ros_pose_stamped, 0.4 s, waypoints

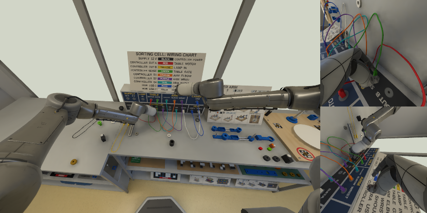R 681 -153 1089, 76 -5 -64, 8 100 2, 16, tips 15 28 134, 16 74 136, 7 47 80, -11 43 71. L 753 60 863, 82 14 -56, 13 90 41, 6, tips 16 -34 134, 17 -67 135, 7 -47 80, -11 -43 73. Base. Camera 139 -4 1499, 72 -2 -70, -3 -100 0
right_pose: {position: {x: 0.6812, y: -0.1527, z: 1.0886}, orientation: {x: 0.041, y: 0.906, z: -0.007, w: 0.422}}
right_gripper: {position: 0.0164}
right_thumb: {thumb_x: 0.0148, thumb_y: 0.0279, thumb_z: 0.1343}
right_index: {index_x: 0.0163, index_y: 0.0739, index_z: 0.1358}
right_middle: {middle_x: 0.0065, middle_y: 0.0470, middle_z: 0.0799}
right_ring: {ring_x: -0.0109, ring_y: 0.0434, ring_z: 0.0715}
left_pose: {position: {x: 0.7529, y: 0.0598, z: 0.8626}, orientation: {x: 0.155, y: 0.868, z: 0.160, w: 0.443}}
left_gripper: {position: 0.0064}
left_thumb: {thumb_x: 0.0159, thumb_y: -0.0343, thumb_z: 0.1338}
left_index: {index_x: 0.0169, index_y: -0.0669, index_z: 0.1350}
left_middle: {middle_x: 0.0072, middle_y: -0.0469, middle_z: 0.0795}
left_ring: {ring_x: -0.0106, ring_y: -0.0434, ring_z: 0.0728}
base: {forward: 0.0000, left: 0.0000, turn_left: 0.000}

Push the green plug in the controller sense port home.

right_pose: {position: {x: 0.6810, y: -0.1526, z: 1.0888}, orientation: {x: 0.041, y: 0.905, z: -0.007, w: 0.422}}
right_gripper: {position: 0.0166}
right_thumb: {thumb_x: 0.0147, thumb_y: 0.0280, thumb_z: 0.1343}
right_index: {index_x: 0.0162, index_y: 0.0733, index_z: 0.1357}
right_middle: {middle_x: 0.0065, middle_y: 0.0471, middle_z: 0.0800}
right_ring: {ring_x: -0.0109, ring_y: 0.0434, ring_z: 0.0716}
left_pose: {position: {x: 0.7527, y: 0.0598, z: 0.8627}, orientation: {x: 0.154, y: 0.869, z: 0.160, w: 0.443}}
left_gripper: {position: 0.0000}
left_thumb: {thumb_x: 0.0170, thumb_y: -0.0416, thumb_z: 0.1346}
left_index: {index_x: 0.0179, index_y: -0.0599, index_z: 0.1360}
left_ring: {ring_x: -0.0106, ring_y: -0.0433, ring_z: 0.0715}
base: {forward: -0.0002, left: 0.0000, turn_left: 0.000}
